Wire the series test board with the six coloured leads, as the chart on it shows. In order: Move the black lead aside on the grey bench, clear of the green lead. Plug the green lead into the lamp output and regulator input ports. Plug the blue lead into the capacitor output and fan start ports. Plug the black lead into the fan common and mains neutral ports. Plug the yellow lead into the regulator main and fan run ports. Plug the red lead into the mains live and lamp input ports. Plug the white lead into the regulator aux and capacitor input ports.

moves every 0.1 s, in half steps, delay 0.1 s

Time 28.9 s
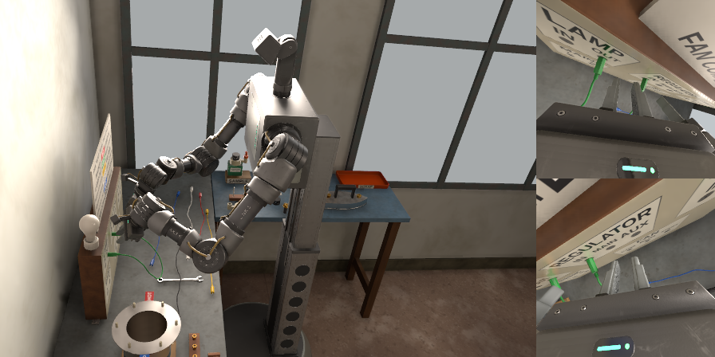C532 R394775607453588495512512599022e457744672 L397769572446582520472461588022e480736521

R509522619504544499500 L491502571496470497500
R513522620504544499500 L492506565496470497500
R519526621504544499500 L496514562494470497500
R519530623504544499500 L499520559494470497500e490520600
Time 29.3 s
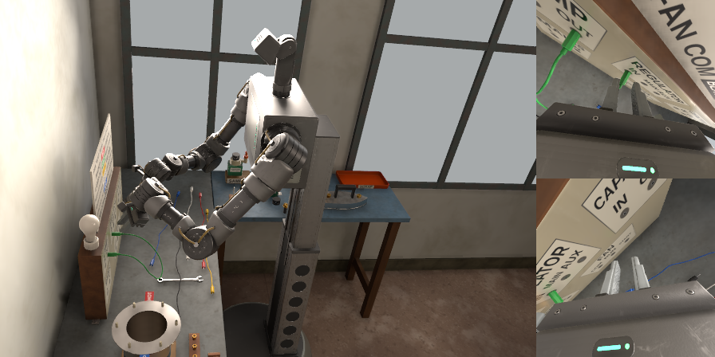C532 R396779630455589511540510591022e459748687 L394769586444583506454463581022e471737536

R522534619502542498500 L500526553495470495500e501522593
R522534619502542498500 L505534547493470493500e506518578
R526536616503542496500 L508536542493470493500e501506555
R528536614505540497500 L512540538493470493500e500502540
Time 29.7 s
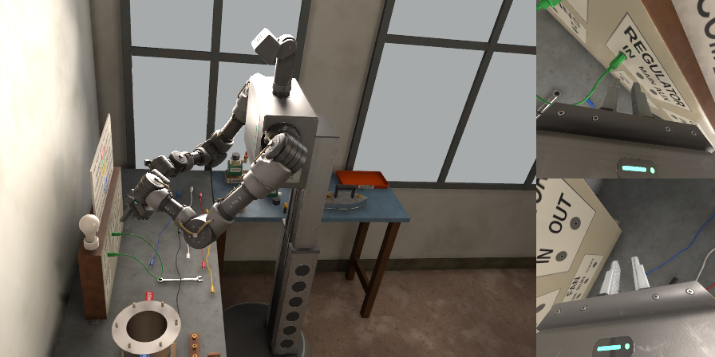C532 R400786654461589524565508575022e464750702 L394775596448585491437469571022e470741554

R530540616505540497500 L515544533495468491500e496498536
R530540616502540498500 L518548529495468491500e494496536
R534544615502540498500 L520552526495468491500e497498534
R535544613502538498500 L525556522496468489500e499500534
